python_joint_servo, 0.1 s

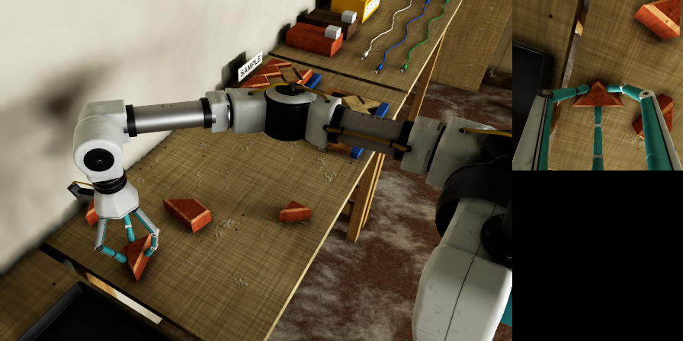R joints 96 -4 -82 50 -97 94 -32, 637 161 40, 0 1 -100, -8 -100 -1, 41, tips 0 -25 201, 23 14 201, -25 16 201. Torso joints 234. Base. Camera 110 427 774, 43 -59 -69, -81 -59 0
arm.servo_j([1.682, -0.065, -1.437, 0.871, -1.693, 1.641, -0.562])
arm.gripper.move(0.041)
arm.move_thumb(0.000, -0.025, 0.201)
arm.move_index(0.023, 0.014, 0.201)
arm.move_middle(-0.025, 0.016, 0.201)
torso.move(0.234)
base.move(0.000, 0.000, 0.000)

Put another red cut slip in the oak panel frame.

arm.servo_j([1.688, -0.064, -1.433, 0.873, -1.689, 1.649, -0.562])
arm.gripper.move(0.026)
arm.move_thumb(0.000, -0.006, 0.195)
arm.move_index(0.006, 0.002, 0.196)
arm.move_middle(-0.008, 0.003, 0.196)
